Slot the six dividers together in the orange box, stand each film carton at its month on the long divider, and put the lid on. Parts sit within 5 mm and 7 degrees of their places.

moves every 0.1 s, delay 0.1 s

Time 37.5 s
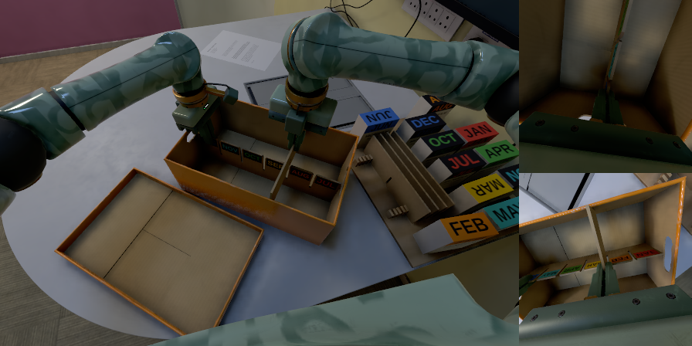C557 R513601332501600500591499459003e583550314 L462614349509600496460500409003e415554292 E489557

R500520499
R500522500
R500524500
R500523500
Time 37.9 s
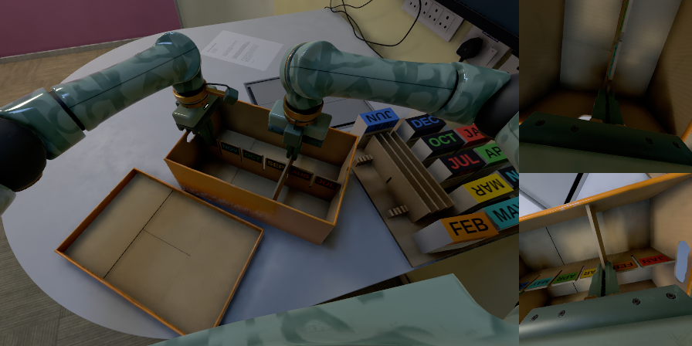C557 R513610332501600500591499459003e583556312 L462614349509600496460500409003e415554292 E489557

R500521499
R500517499
R500513499
R500506500
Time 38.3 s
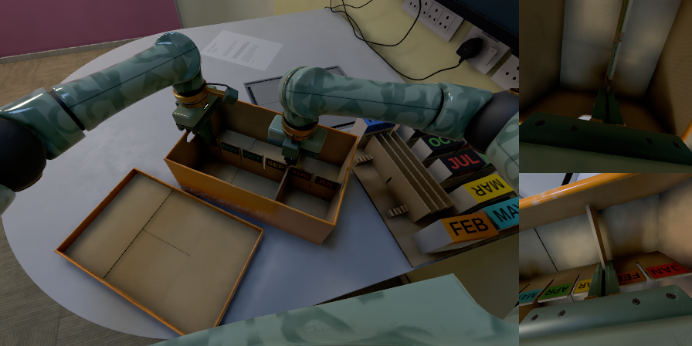C557 R513618332501600501591499459003e582560311 L462614349509600496460500409003e415554292 E489557

hold
hold
hold
hold
R500500499500500500510 L500499500500500500519
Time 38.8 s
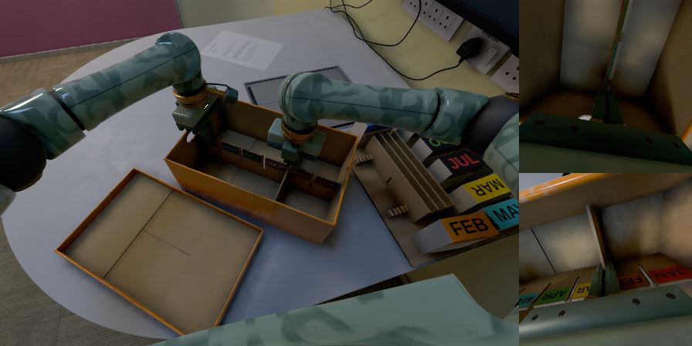C557 R513620332501600501591500459003e582561311 L462614349509600496460500409003e415554292 E489557

hold
hold
hold
R500496500 L500496499
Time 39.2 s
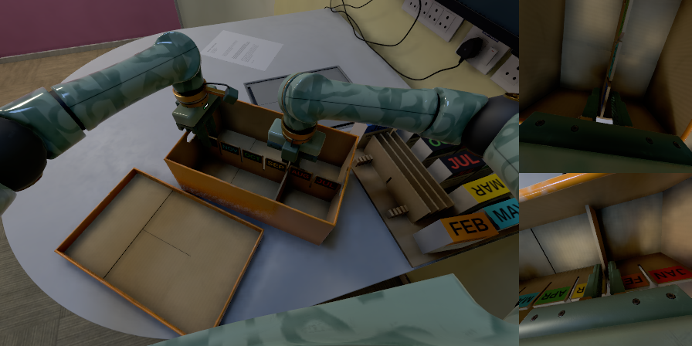C557 R513620332501600501591500459013e582561311 L462614349509600496460500409022e415553292 E489557

R500489500 L500490499
R500479500 L500480499
R500470499 L500469499
R501460499e502479506 L498462497
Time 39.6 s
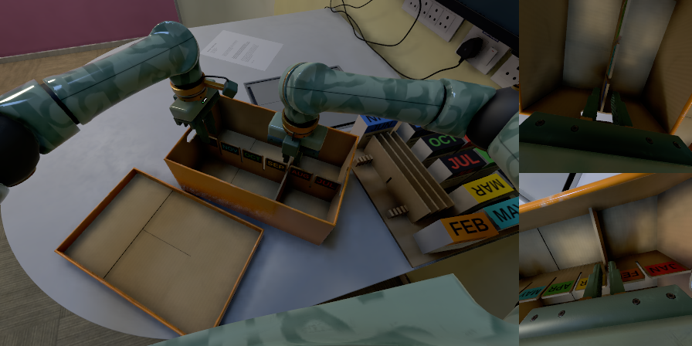C557 R513614332501600501591500459013e583558312 L462608349509600496460500409022e414551293 E489557

R501452499 L495459494
R508454499500498500500 L489464487499497500500
R520465499499493500500 L483475479498492499500
R534480499499488500500 L477485471497488498500
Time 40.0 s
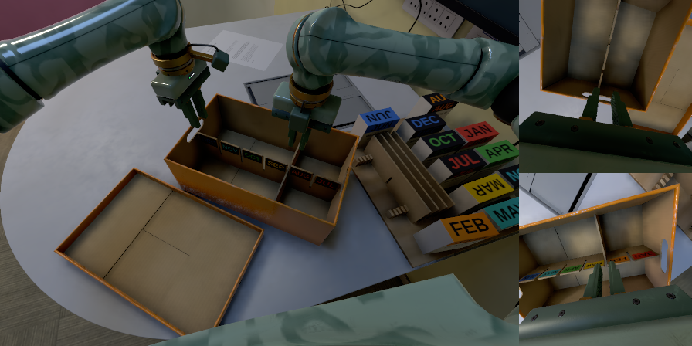C557 R517594332500600501593500463013e587545313 L458591344509599496464500407022e405541291 E489557

R545493500500484500500 L472491466497486498500
R552501500500482499500 L470494463497486498500
R555504500500481499500 L469495462497487498500
R555504500500481499500e537505467 L469496461497487498478
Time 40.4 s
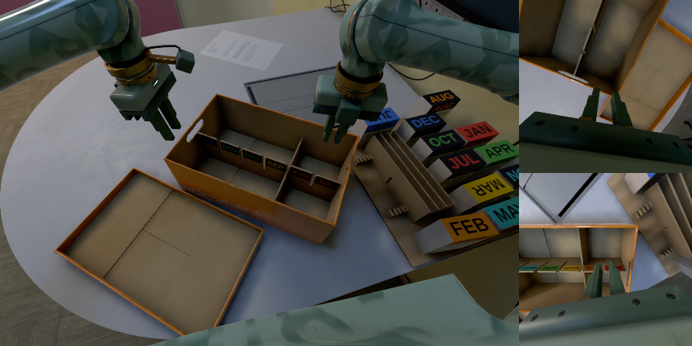C557 R538593332500600500599500488013e604545302 L445588329513599496483498401022e387539281 E489557

R555503500500481499500 L469496461497486498500
R552503500500481499500 L469496462497486498500
R548504500500481499500 L469495462496487498500
R544510500500483499500 L468495462496487498500
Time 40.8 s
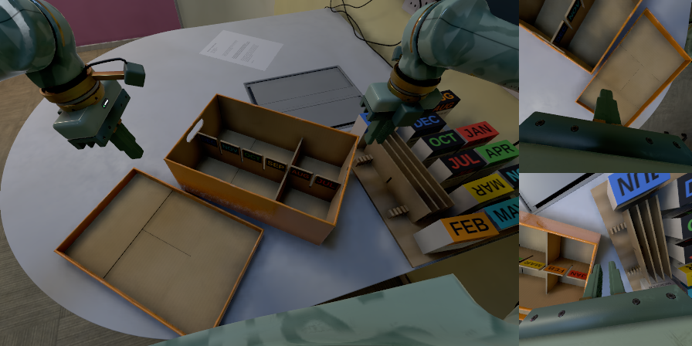C557 R560594333500600500599500515013e617545288 L432586313517598496503495400000e372537265 E489557

R539517500500488499500 L468495462497487498500
R532525500500493499500 L469495462497487498500
R524532500500496500500 L469495463497487498500
R516531500 L469496463497486498500
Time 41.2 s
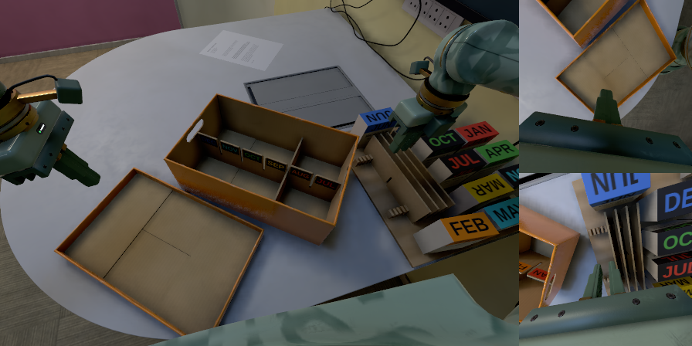C557 R573603333500600499596500527013e622544281 L421584300520598496520492402000e363535250 E489557

R510524500 L469496463497486499500
R505514500 L470495464497487499500
L472495467497488498500
L477497473498490498500
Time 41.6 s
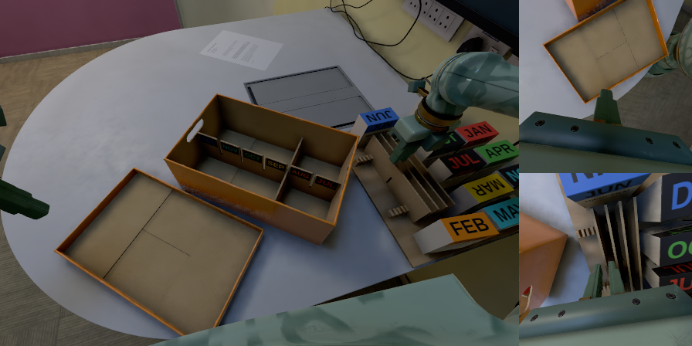C557 R577612333500600499596500528013e623546278 L407582283524597497540488409000e357534223 E489557

L483498480498493499500
L490499488
L496499495499499500500
L499500499
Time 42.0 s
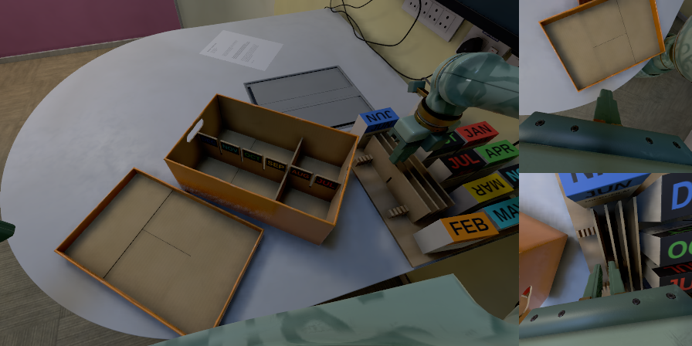C557 R577612333500600500596500528013e623546278 L402581277525597497545486412000e357533214 E489557

hold
hold
R500507499
R500514499
R500518499
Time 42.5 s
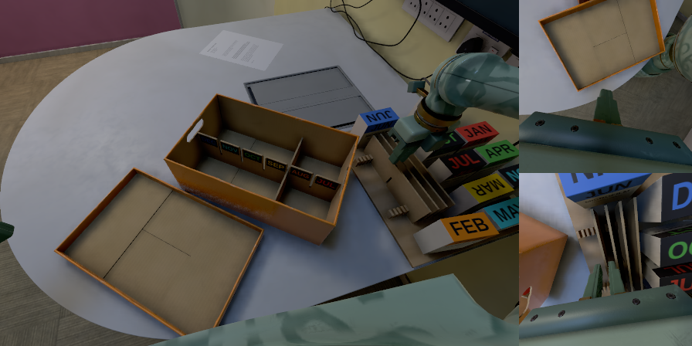C557 R577614333500600500596500528013e623547278 L402581277525597497545486412000e357533214 E489557

R500517499
R500510499
hold
R500500500
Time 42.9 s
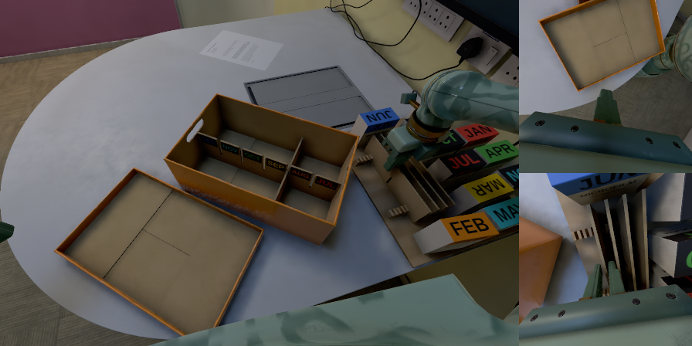C557 R577619332500600499596500528013e622548278 L402581277525597497545486412000e357533214 E489557

R500500500500500500487
hold
hold
hold
